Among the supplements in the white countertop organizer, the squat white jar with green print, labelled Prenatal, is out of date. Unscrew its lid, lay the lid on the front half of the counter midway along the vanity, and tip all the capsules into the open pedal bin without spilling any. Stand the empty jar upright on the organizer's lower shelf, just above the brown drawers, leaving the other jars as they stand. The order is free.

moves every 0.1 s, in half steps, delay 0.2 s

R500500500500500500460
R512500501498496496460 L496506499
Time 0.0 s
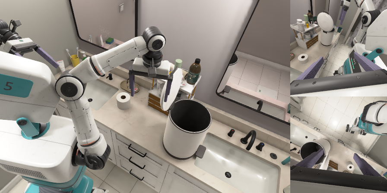C547 R512646379500600500402500519128e447609356 L398643413575556465487460409128e303662417

R529498500492490490460 L490516501499498497500
R550496500485482483500 L483526501500496493500
R570496503478476476465e520506521 L477536502500496493500
R587494503472470469500e521508523 L473542501500496493500
R599490503470464466500e517510528 L472546503501494491500
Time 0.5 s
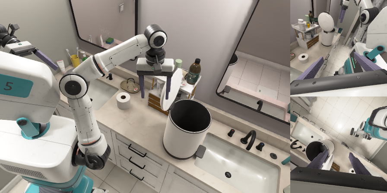C547 R522646379513599490401514505074e450610360 L395648413578553467488461409128e296668414

R602486506468462465500e512512529 L470548502499494490500
R601482507466462465500e508512527 L471550500499494490500
R599480506464462467500 L472550498501494491500
R597478507464462467500 L474550499501494491500
R593474509462462467500 L477552499499494490500
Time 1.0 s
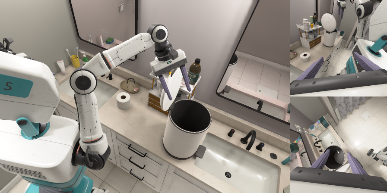C547 R547642381546585474413537468074e454612366 L387660413584546471489462408128e284677404

R587470510462462467500e496510517 L477552499499492490500
R583468512461464469500e496508514 L479552498499492490500
R579466512460466471500e496510517 L482552498499494487500
R575464514457466471500e494512516 L487554501500494486500
R568464517454466472500e494512516 L490556501500494486500
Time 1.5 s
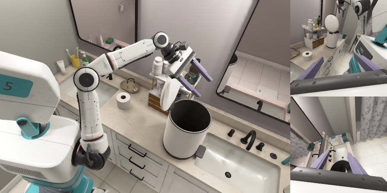C547 R571634384577556469443539428074e455616372 L381674412590537477492463407128e272683384

R559464516454468472500 L491556499500494486500
R555464515455468474500 L493554500499494483500
R548464518453470476500 L499554502499494483500
R542464521452472475500 L503554499499494483500
R533466522451472477500 L507554500499494480500
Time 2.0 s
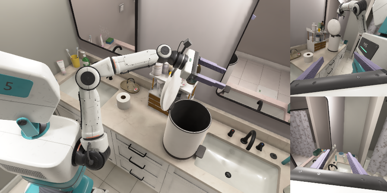C547 R589625389595523479477511403074e454619376 L379690413596522483492464407128e266677367

R526468522450474478500 L509554501500494478500
R521468523448476480500 L512552501500494478500
R514470526446476481500 L516552501499496480460
R507472526446478481500 L521552502499496480460
R498474528446480481500 L522550503501496481460
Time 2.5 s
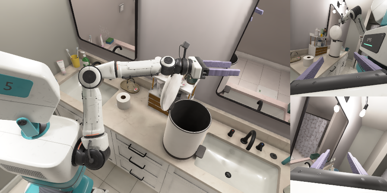C547 R596616395600497500499466406074e455624383 L382704413599502489490465407128e266678367

R493476529446482481500 L525548502501496481460
R488478528446484481500e515560546 L529546500499494480475
R484482528446486481500e517558540 L531544501499494480500
R478484529445486478500e514548529 L532544502499496480500
R474486528445488478500e513540523 L535542502498496482500
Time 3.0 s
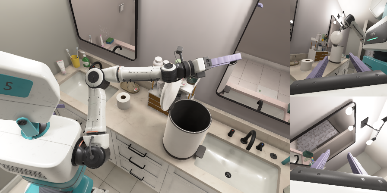C547 R595609402596484523502422437074e457637394 L389718413598482493487466407079e270691377

R471488529445488478500e514534519 L538540501499496483500
R469492528446488476500e512530515 L538540501499496483500e540566527
R467496528447488474500 L538540501498494482500e545568523
R465498527447490474500 L539538502498494482500
R464500529446490473500 L542536499499494483500
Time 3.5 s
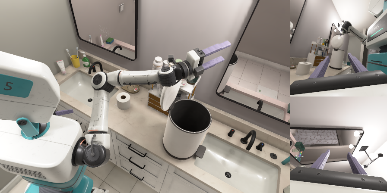C547 R587606410588481543487402484074e461648400 L399729414593464497485468406078e279711386

R462504528446490473500 L542534499499494483500
R462506528447490472500 L542534499498494482500
R460508528447492472500 L544534498498494482500
R460512528447492472500 L544534498499492483500
R458514530450490471500 L544532498498492484500
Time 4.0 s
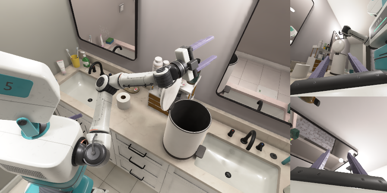C547 R576607418579485560461413531074e464655403 L410739414585448502484470406078e294730388

R458518530450490471500e502514504 L545530497498492484500
R458520530448490470500 L547530495498492484500
R458522530449490468500 L547528495497492483500e582540489
R460526528449490468500 L545526494497492483500
R458530530449490468500 L542524494499492487500
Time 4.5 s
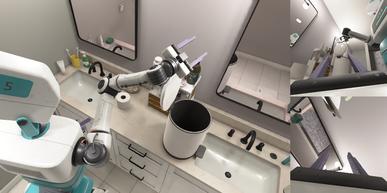C547 R564612426570496571436452561074e464660405 L423748413575434509486472405078e314746385

R458532530449492468500 L534520496498494492500
R458532530449492468500 L525514495498496492500
R460534531449490468500 L517510497499496494500
R461538529449490468500
R460540528449490468500
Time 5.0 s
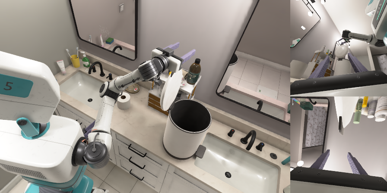C547 R551621434565512575424512564074e465670407 L432754412566426514489472405078e336753381

R460542528451490469500e493530503
R462544528451490469500
R461546527449488468500
R462550525449488468500
R463550526449490468500
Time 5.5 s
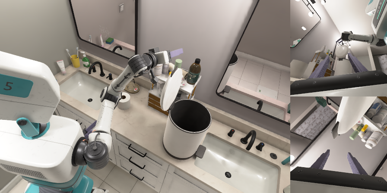C547 R541632441564526572430557542074e464678408 L432754412566426514489472405078e336753381

R465552524451490469500
R466556523451488469500
R467558521449488468500
R468560522449490468500
R468562522451490469500
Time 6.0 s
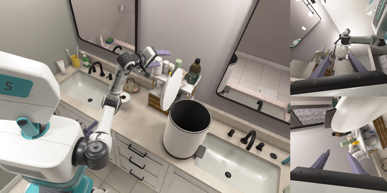C547 R531647448568538563451587500074e464691407 L432754412566426514489472405078e336753381

R469564521450490471500
R471566519448488470500
R472568517449488468500e496556481
R473570518451488469500
R473572518451488469500
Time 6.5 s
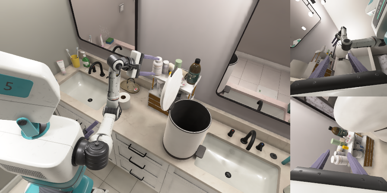C547 R523664453575544549481586452074e464706404 L432754412566426514489472405078e336753381

R477574516451490469500
R479576517450490471500e488552471
R482580519448488470500e481552468
R484584521449488468500e493554464
R494588520451488469500 L500500500
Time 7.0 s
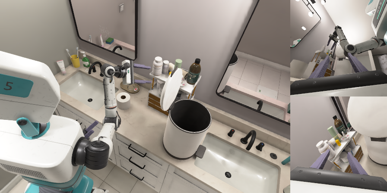C547 R516685458584540537511555417074e463722396 L432754412566426514489472405078e336753381

R504592522452488471500
R522594522460490473500
R539590524470492480500
R548576522479494488500
R544558517487496494500
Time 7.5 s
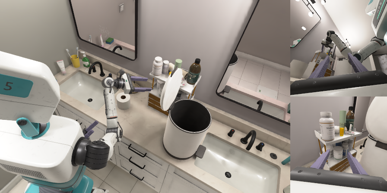C547 R518710464591529530529509405074e466735386 L432754412566426514489472405078e336753381

R529536510
R512514503500498500500
R502502501
hold
hold
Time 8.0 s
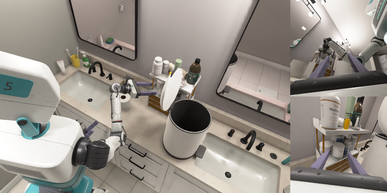C547 R526721467591527531532500405074e472739381 L432754412566426514489472405078e336753381

R514496504500504500500
R533490515500512500500
R552488520500512500500
R557494519500506500500
R553498514
R543498512
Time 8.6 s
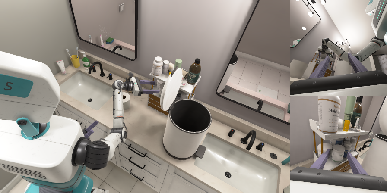C547 R532719470593527525526500403074e474734386 L432754412566426514489472405078e336753381

R535500509
R530500506
R518500505
R508500503
hold
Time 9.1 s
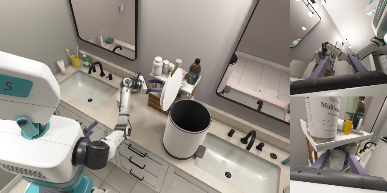C547 R544719473593527524525500403074e479730388 L432754412566426514489472405078e336753381

R500500500500500500475
hold
hold
hold
hold
hold
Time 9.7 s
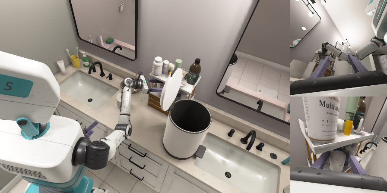C547 R545719473593527524525500403065e479730388 L432754412566426514489472405078e336753381

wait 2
R500488500
R498478499
R497474498
R492478497
R479484496
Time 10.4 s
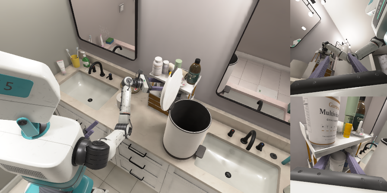C547 R545716473593528524525500403065e479729388 L432754412566426514489472405078e336753381

R462490492
R448496487
R436496484
R418498479502498501500
R403498476503496502500
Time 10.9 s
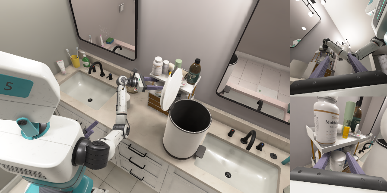C547 R535713471593527524525500403065e476730389 L432754412566426514489472405078e336753381

R398498473506490502500
R398500473509482504500
R405510473516472506500
R416520475521464509500
R431528481523460508500
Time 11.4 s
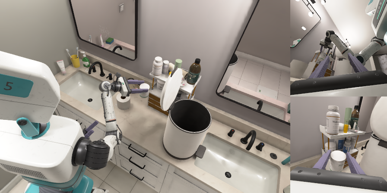C547 R509713464588528537537507407065e466738382 L432754412566426514489472405078e336753381

R443530484525458509500
R453532483523456508500
R459532482522456510500e539538384
R461530479522454510500e549524379
R462528474521454509500
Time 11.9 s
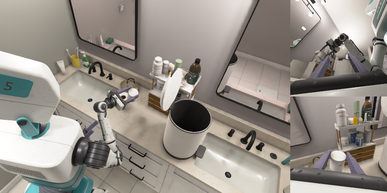C547 R492721458563523574568530433065e468753358 L432754412566426514489472405078e336753381

R462526470519454511500
R460522466518454512500
R458516462514454512500
R457512457511452512500
R454510450510452514500
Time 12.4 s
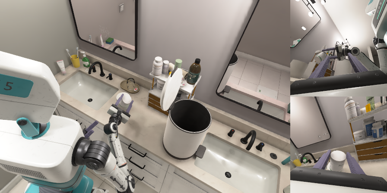C547 R481729449522512597584547475065e487754323 L432754412566426514489472405078e336753381

R451506443508452513500
R448500437506452513500
R445498432501450513500
R440496428499452512500
R441494430498458511500
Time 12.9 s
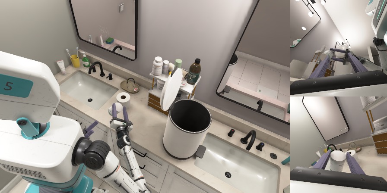C547 R466730431470505595577560521065e514727297 L432754412566426514489472405078e336753381

R454494443499468509500
R467496459499476504500
R483498479501488503500
hold
R500498500500500500500
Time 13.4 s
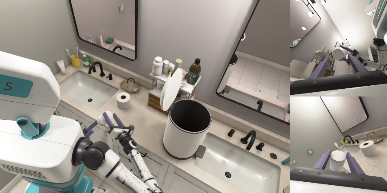C547 R455729418445504584565565539065e522713294 L432754412566426514489472405078e336753381

hold
hold
hold
hold
L503498499
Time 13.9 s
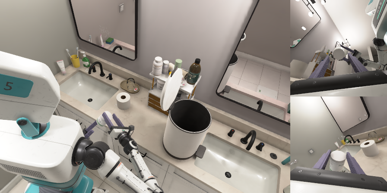C547 R455729418445504583565565539065e522712294 L432754412566426514489472405078e336753381

L521484502
L540468505
L546460507
L542460506
L536462507
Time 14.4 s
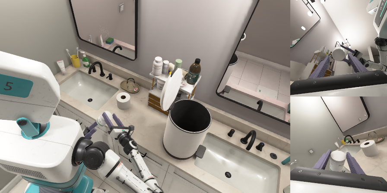C547 R455729418445504584565565539065e522712294 L438749412566426514489472405078e337753382

L532466507e510494514
L519480503
hold
hold
L500500500500500500472
